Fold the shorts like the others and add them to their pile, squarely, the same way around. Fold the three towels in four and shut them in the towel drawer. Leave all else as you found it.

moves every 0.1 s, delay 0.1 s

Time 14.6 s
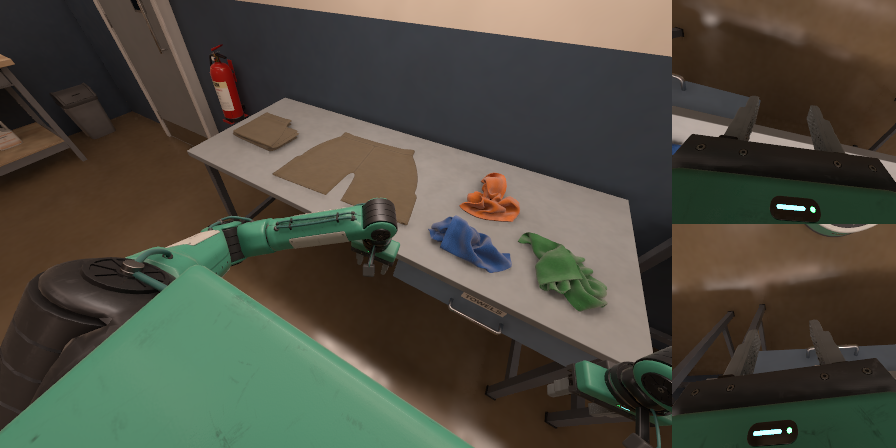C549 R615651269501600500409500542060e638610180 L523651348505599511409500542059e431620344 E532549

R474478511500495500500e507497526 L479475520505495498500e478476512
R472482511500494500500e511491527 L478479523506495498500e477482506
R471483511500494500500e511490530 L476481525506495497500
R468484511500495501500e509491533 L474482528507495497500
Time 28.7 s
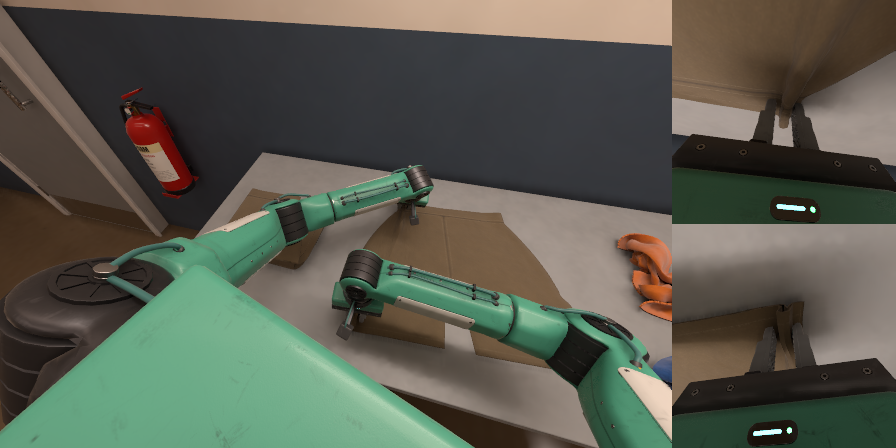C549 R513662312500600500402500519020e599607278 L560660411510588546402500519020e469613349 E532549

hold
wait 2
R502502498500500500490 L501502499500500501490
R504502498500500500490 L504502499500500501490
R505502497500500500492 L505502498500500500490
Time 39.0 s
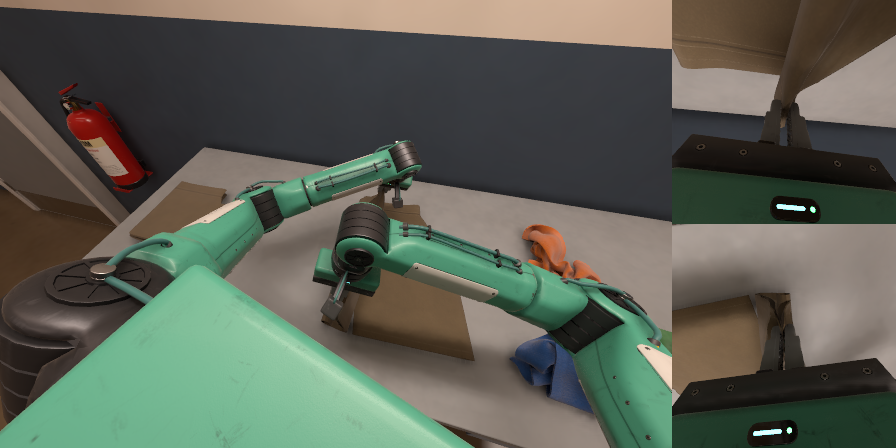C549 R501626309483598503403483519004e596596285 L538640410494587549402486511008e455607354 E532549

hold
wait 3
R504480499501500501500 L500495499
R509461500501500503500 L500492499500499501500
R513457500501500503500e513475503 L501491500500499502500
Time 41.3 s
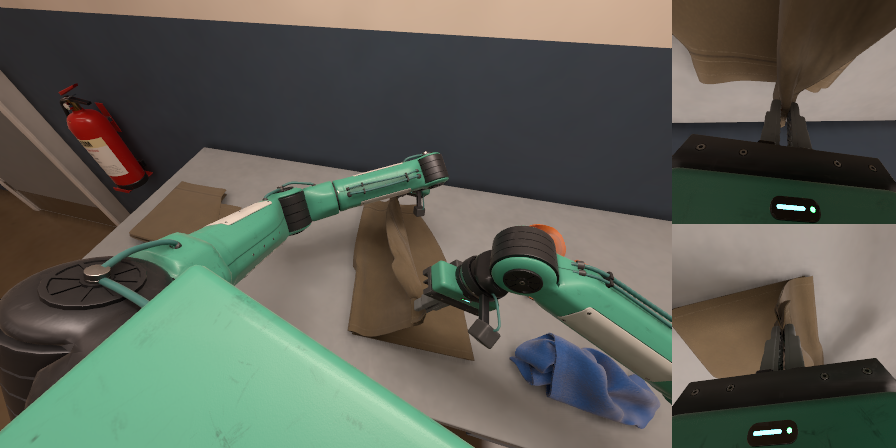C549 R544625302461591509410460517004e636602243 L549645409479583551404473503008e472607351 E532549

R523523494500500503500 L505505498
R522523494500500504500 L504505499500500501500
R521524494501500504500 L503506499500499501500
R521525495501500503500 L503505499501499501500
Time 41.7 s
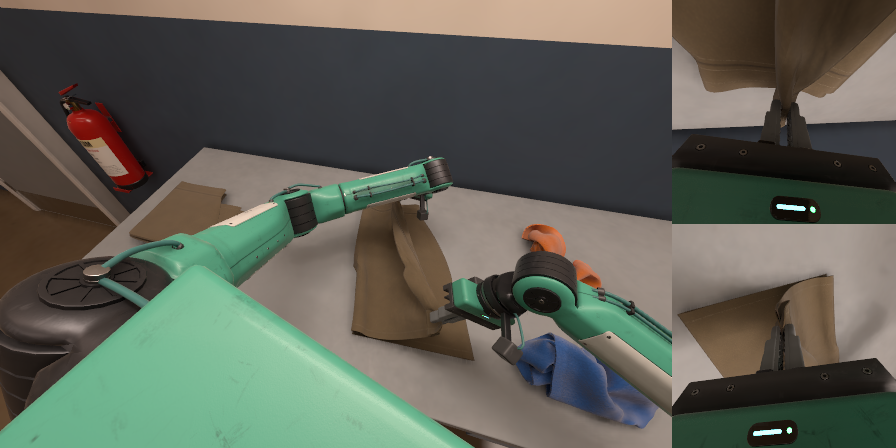C549 R553634300456589510412455517004e640604232 L551648409477583551404471503008e475607351 E532549

R520526495501500503500 L503504499501499502500
R519527494501500503500 L502505499
R517526495501501503500 L501504499
R510516496 L500503499500500501500
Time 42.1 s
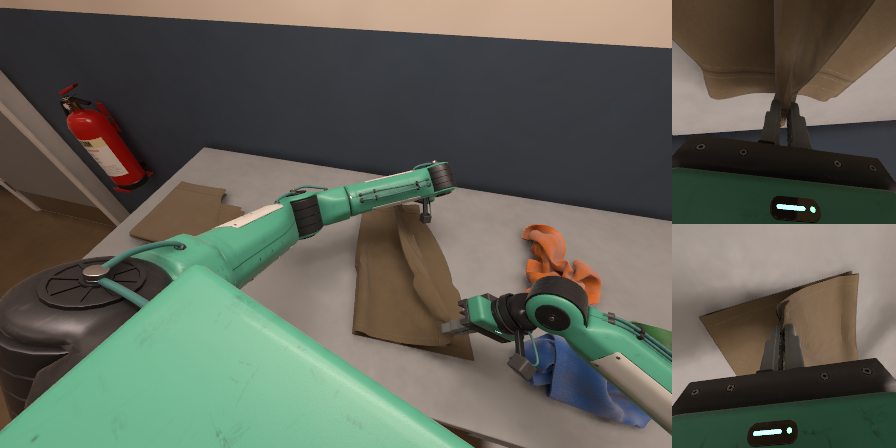C549 R562646298452587511414451516004e642607218 L552650408474582551405469501008e478607350 E532549

hold
hold
hold
hold
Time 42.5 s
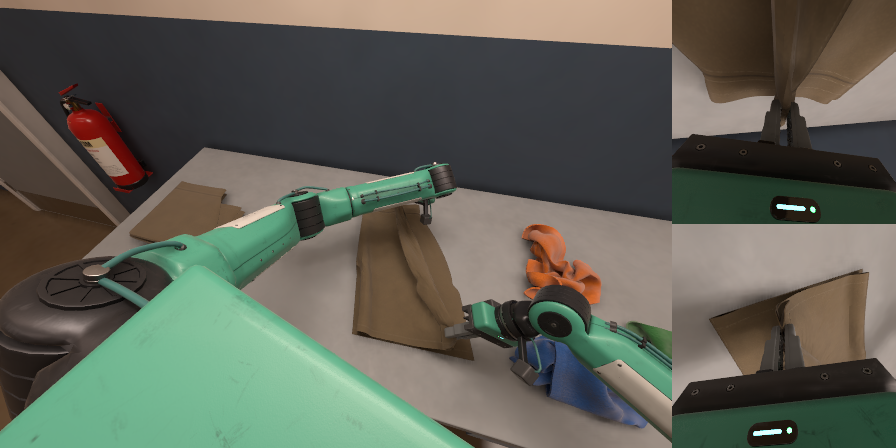C549 R564649298452587512415450517004e642607214 L552651408473582551405468501008e479607349 E532549

hold
R500506499498499496500 L500503500500501497500
R502514499497499491500 L502507500499503494500
R502517499497499488500 L502509500499504492500
R503515499497500489500 L502508499499504493500
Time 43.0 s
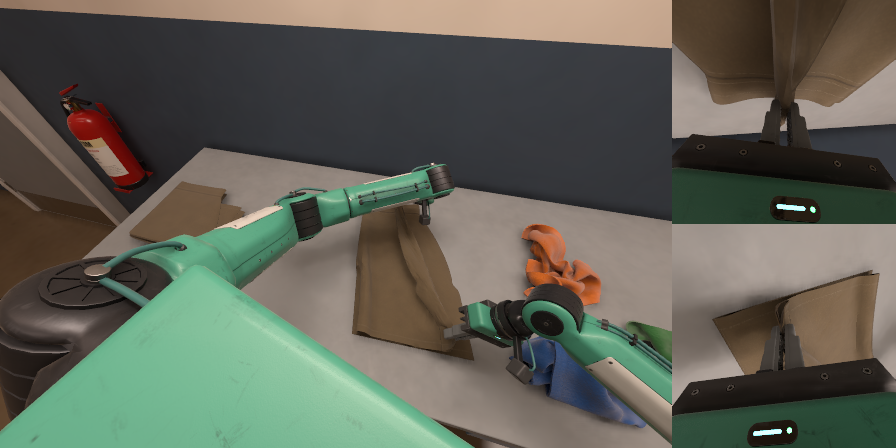C549 R564652298457590510412456517004e641608217 L553653409478583551404472503008e477608349 E532549

R501508499498500493500 L501505499499502496500
L500501499500501498500
hold
hold
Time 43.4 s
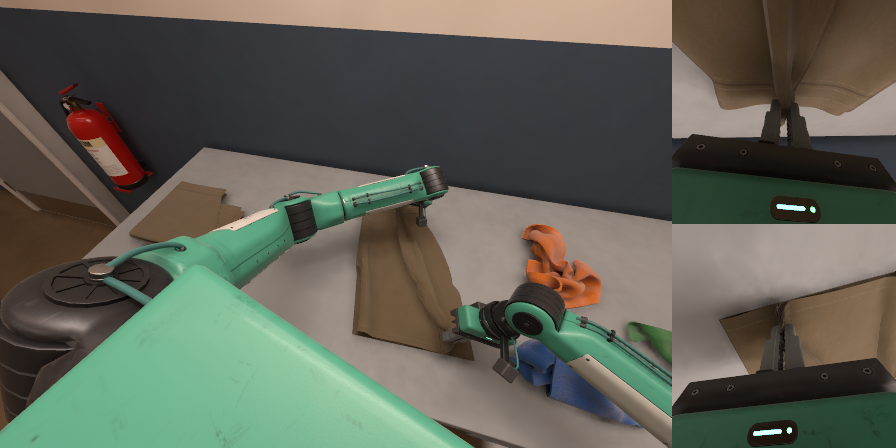C549 R565656298466594507408466518004e640608220 L554655408485585550402479507008e474610349 E532549

R499500499500500500540 L499500500500500500540
R499500499500500500540 L499500500500500500540
R500499499500500500536 L500499499500500500535
hold
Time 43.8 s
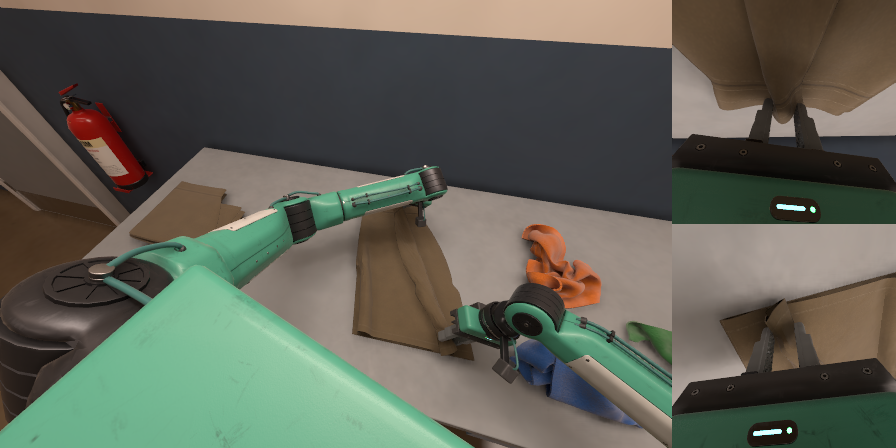C549 R565656297466594507408466518043e640608220 L554655409485585550402479507047e474610349 E532549

hold
hold
hold
hold
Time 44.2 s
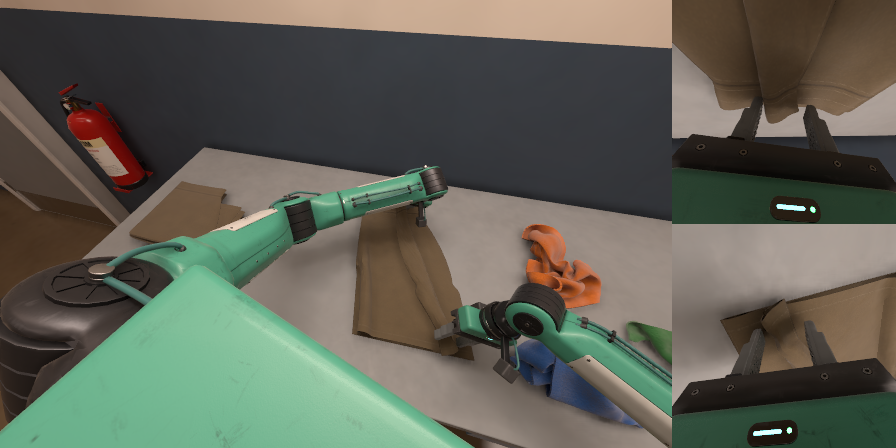C549 R565656298466594507408466518050e640608220 L554655408485585550402479507050e474610349 E532549

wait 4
R498500500 L498499500
R497500500
hold
R499499499 L499499499
hold
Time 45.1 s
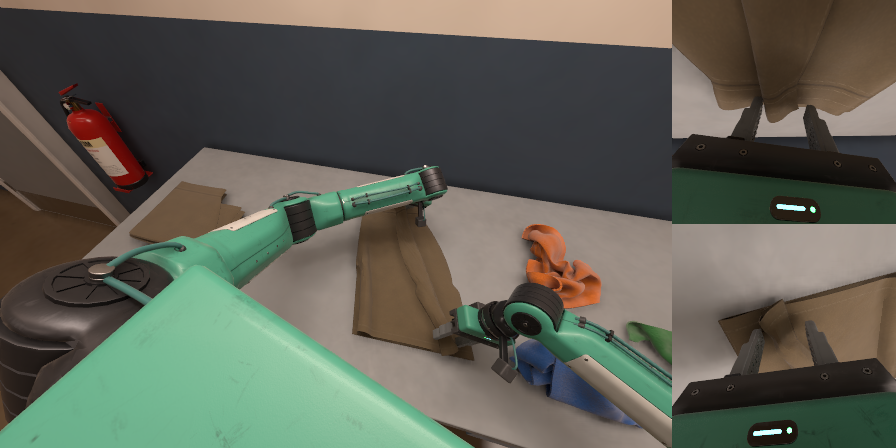C549 R565656298466594507408466518050e640609220 L554655408485585550402479507050e474610349 E532549

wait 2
R496491506499499493509 L495489493494501496510e490497504
R493484513497498486500 L492480486489503492500e480497507
R491483517497498483500 L490479484486503490500
R490487517497498483500 L491486484486503489500
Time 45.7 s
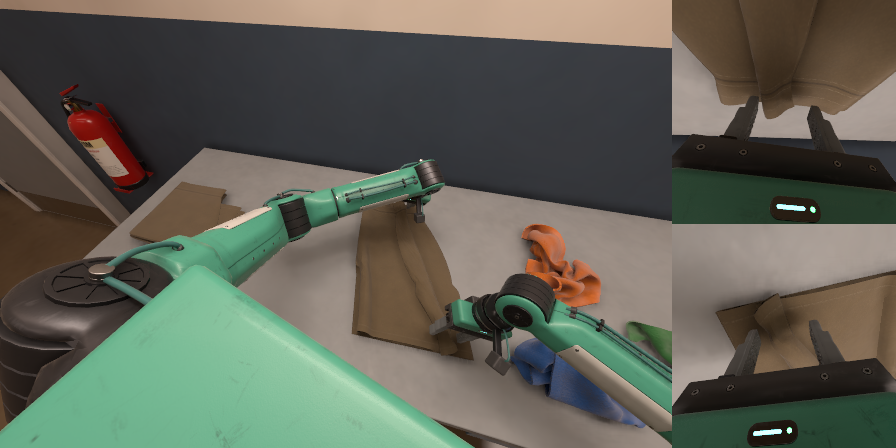C549 R563653301478598504404478517059e637607234 L552650405493591542401487511060e467610351 E532549

R490492517497498484500 L495491483486502489500
R489496518497498485500 L497497483486501490500
R488499519497498486500e477491545 L498500483486500490500
R486500520497497486500e476483547 L497501484486499489500
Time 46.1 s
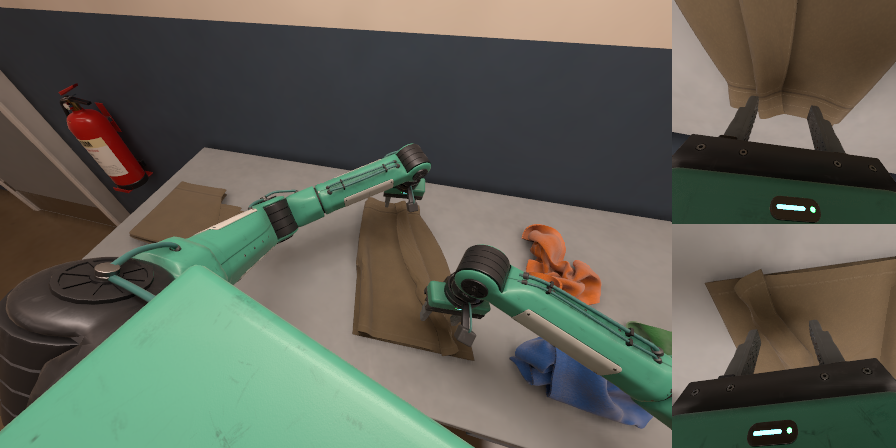C549 R559650309501600499401501514059e629604253 L550648398509597522401506514060e461614349 E532549

R486500520497497486500e475477547 L497501484486499489500
R488500519496498486500e475473545 L498502484487500489500
R492501516496498486500e475472540 L500502485487500489500
R496502514497498486500e477474533 L500505486487500490500
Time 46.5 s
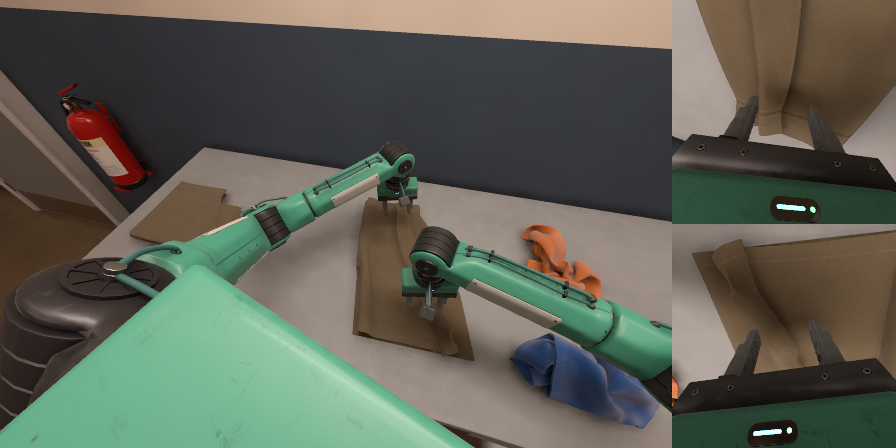C549 R554651317522597494403523510059e618593272 L549649391525597503404525511060e456619346 E532549

R500510510498498491500e484480522 L501513487491500493500
R503518506499499496500e492494509 L502521490496500497500
R504513502 L502515493498500499500
R502504499 L501504497
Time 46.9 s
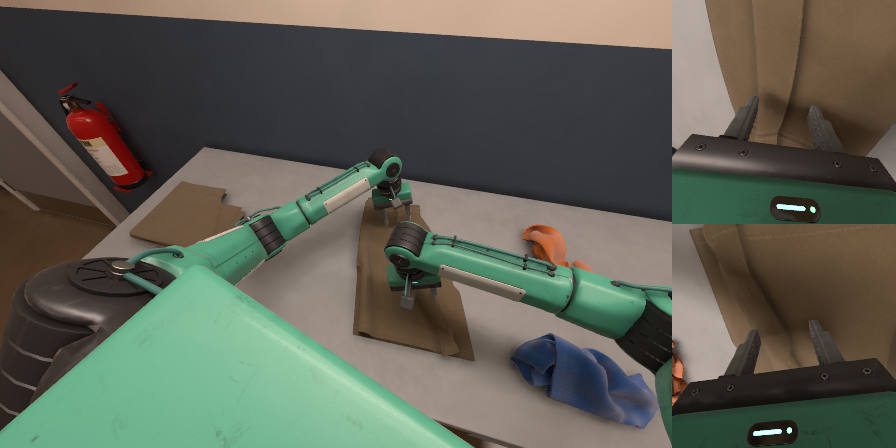C549 R554655321533594492406534507059e614588278 L550654387533594492406534508060e455622343 E532549

R500500499501500500500
hold
R501499499 L501499499
R507499498 L507499498
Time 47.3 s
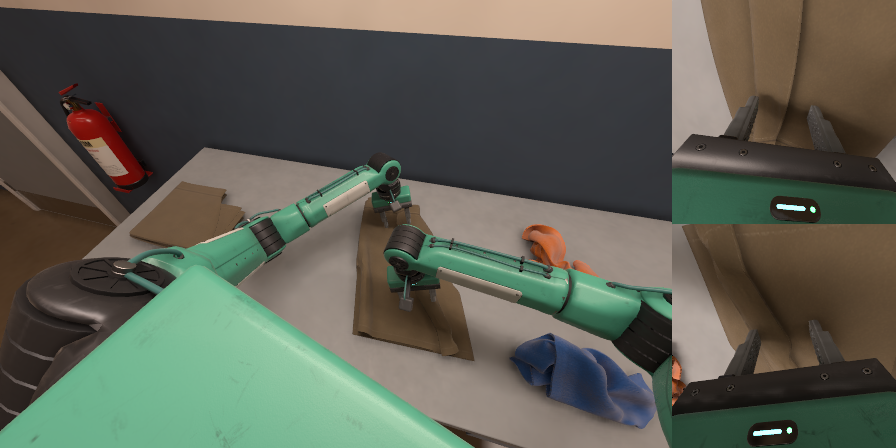C549 R554656322534594492406534508059e613589278 L550656387534594492406534507060e454623343 E532549

R513499497 L513499497
R516499496 L516499496
R516499496 L517499495
R516499496 L516498496501500500500
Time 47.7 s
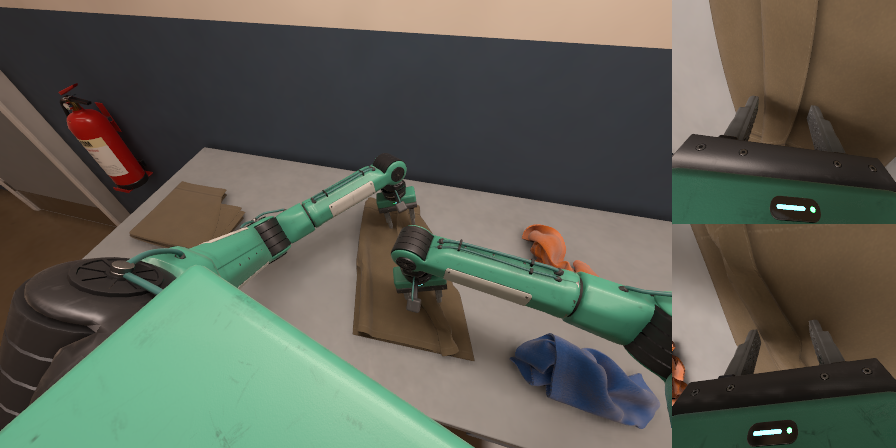C549 R559656321534594492406534508059e617588276 L554656386533594492406534507060e458623343 E532549

R516499496 L515498496
R516499496 L515499497
R515499496 L516499497
R515499497 L516498496
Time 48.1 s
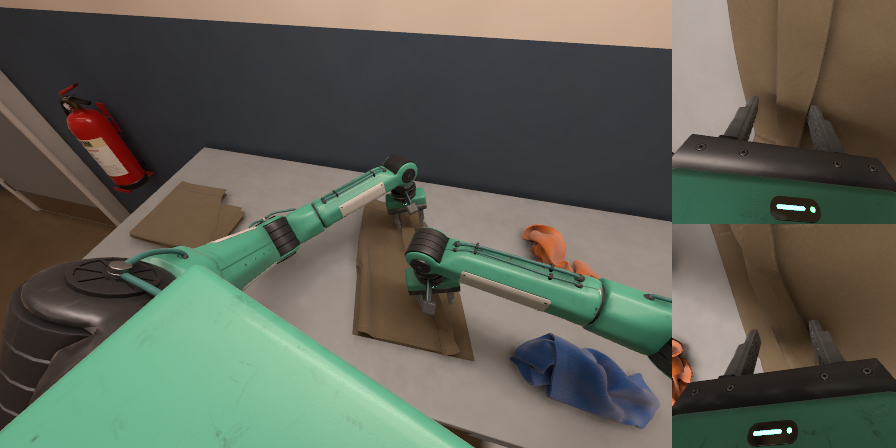C549 R565656320533594492406534508059e621588272 L561656385533594492406534507060e464622343 E532549

R515499497 L516498496
R516499497e510494492 L516499496
R516499496 L515499497
R516499496 L515499497
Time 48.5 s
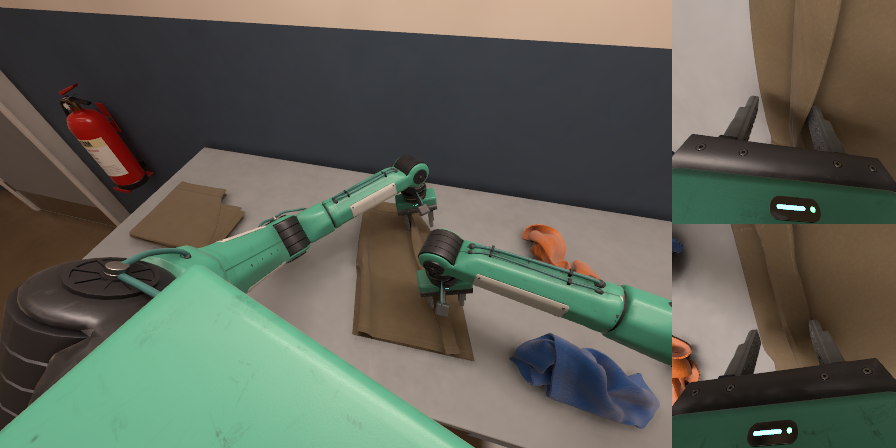C549 R572656319533594492406534508059e626586268 L568656384533594492406534507060e470621342 E532549

R515500496 L515499497
R515500497 L516498496
R515499497 L515499496
R516499497 L515498496
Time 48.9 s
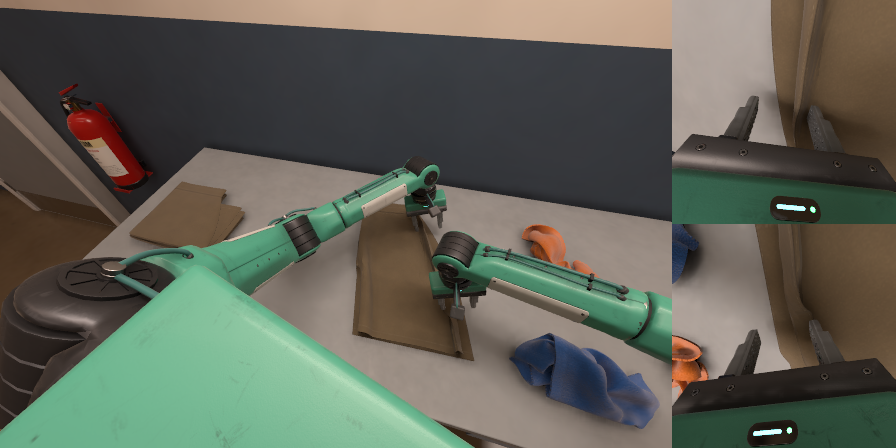C549 R580657318533594492406534508059e631584263 L576656383533594492406534507060e478618341 E532549

R515499497 L515499497
R515499496 L515499497501500500500
R514499497 L514499497
R509499498 L509498498
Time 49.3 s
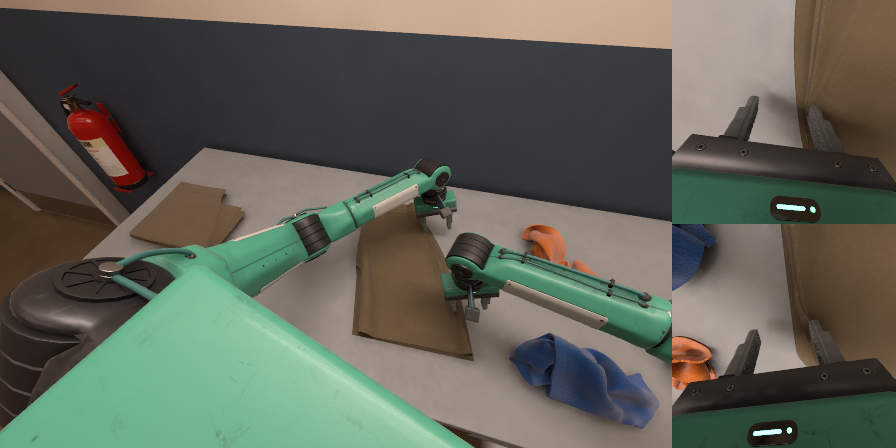C549 R586657317533594492406534508059e633584260 L582656382533594492406534508060e483617341 E532549

hold
hold
hold
R497494500500495503510 L487492500502506502510
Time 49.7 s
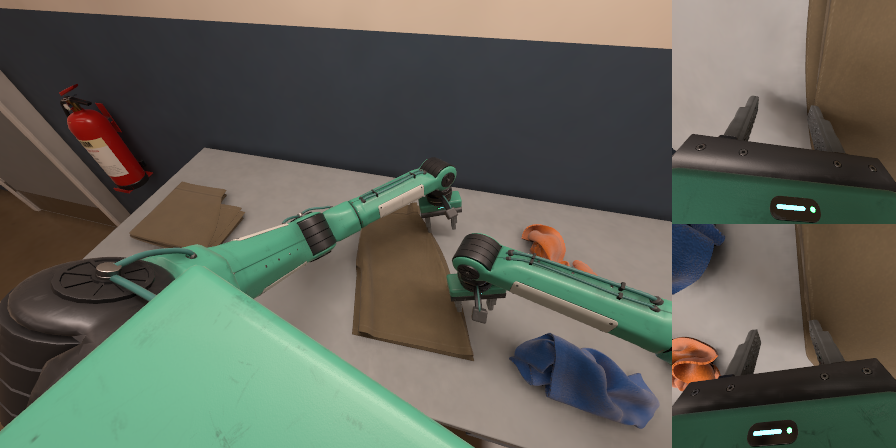C549 R588656316533594492406534508059e635583258 L584656381533594493406534508060e485616340 E532549

R495489501499490506500 L477486501504512505500
R494486502499488507500 L472483501505515505500
R494486502498488507500e504491498 L472483499505516505500
R494488502498488507500e504491498 L473485498505515506500e484491513
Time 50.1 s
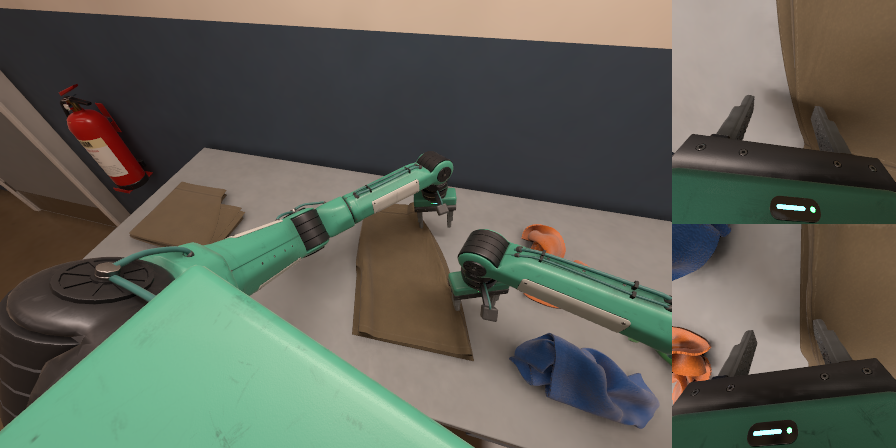C549 R586653317528596495404527496069e636581257 L576651382527596493407528523070e480615343 E532549

R493489503499489507500 L474487498504515506500
R493491503499489507500 L475489498504515506500
R493494503498488506500 L476492496504515505500
R493497503499487505500 L476495495504515504500
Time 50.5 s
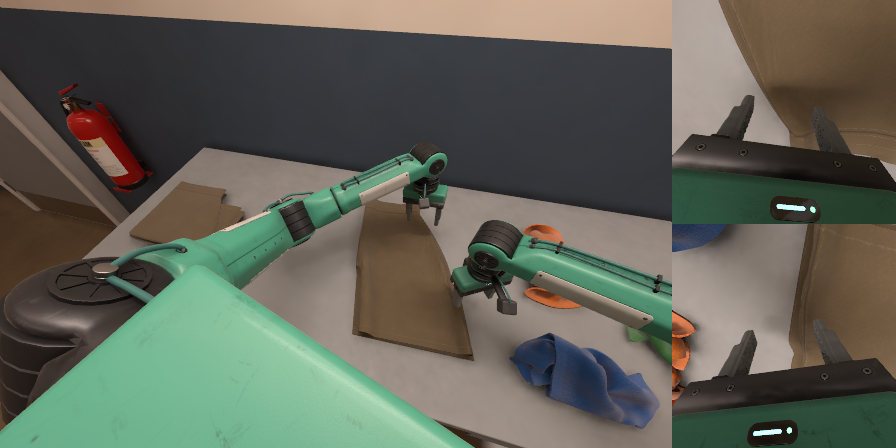C549 R584648319518598497404517479069e638578255 L565646381518598495413518545070e472612348 E532549

R493498504499486504500 L476498494503516503500
R493499505499486503500 L476500492502516503500
R493499507500486503500 L475500489501516502500
R493499508500485503500 L474499488501517502500
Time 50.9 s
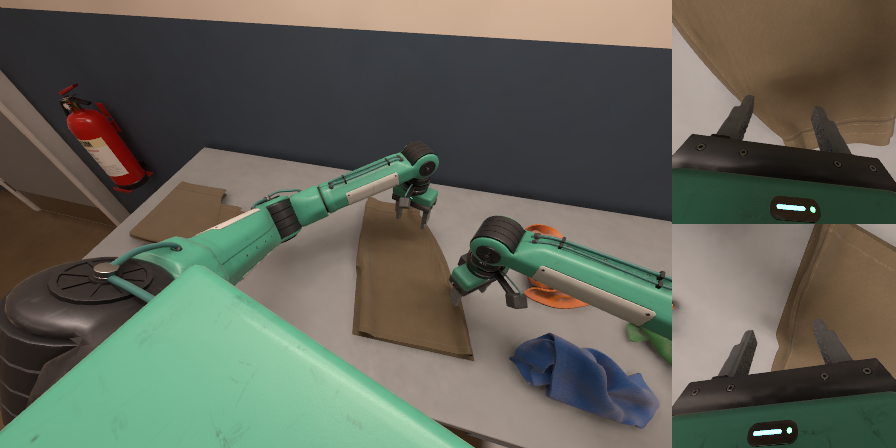C549 R581648321512599498409511459069e638578256 L555645379512599497425511565070e463612350 E532549

R492499508499485502500 L474499486501517502500
R491499509499485502500 L474499484501516502500
R492499510500485502500 L474499484501516502500
R492499511500485502500e494497509 L475499483501516502500
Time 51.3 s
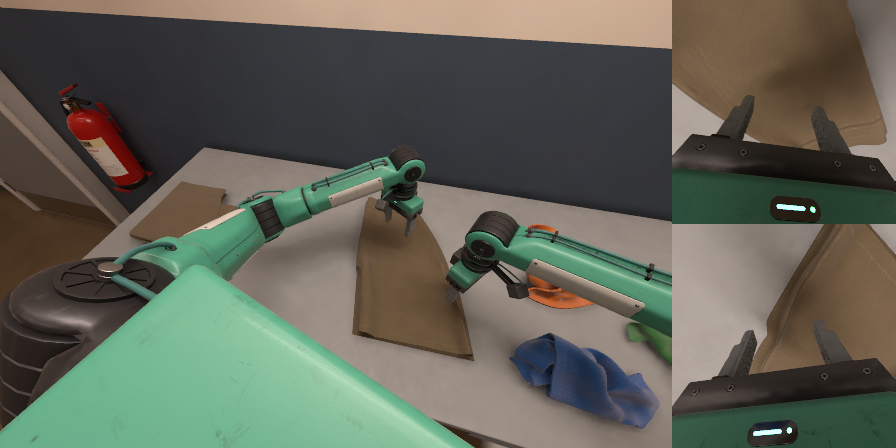C549 R578648325509600499422506438069e636578259 L543645372508600497445507583070e450613351 E532549

R492499511500485502500e493498510 L476499482501516502500
R492499511500485502500e494497509 L476499481501517502500
R492499511500485503500e493500509 L477499481501517502500
R493499511500485503500 L480499481501516502500e480491504
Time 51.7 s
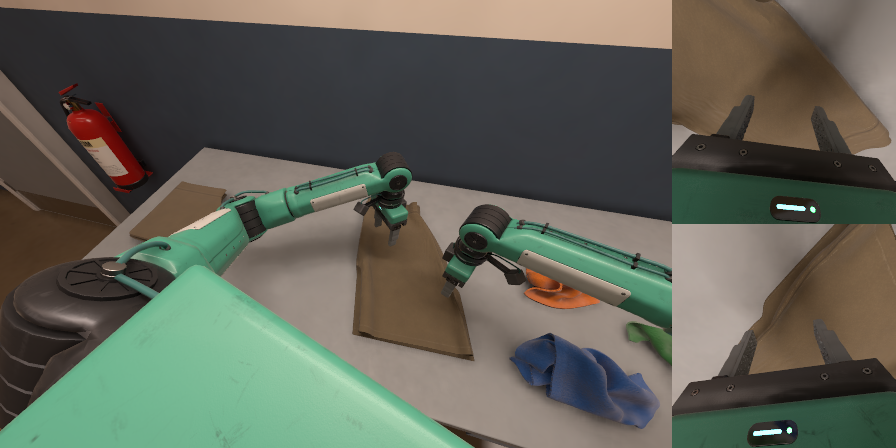C549 R574647330506600501438504422069e633576263 L533645365505600497468504595070e441612351 E532549

R493500510499485502500 L482500481501516502500e481485507
R494499510499485502500 L485499482501516502500e485488505
R494499509500485502500 L487499483501516501500e490494502
R495501508500486502500 L490501483501516501500
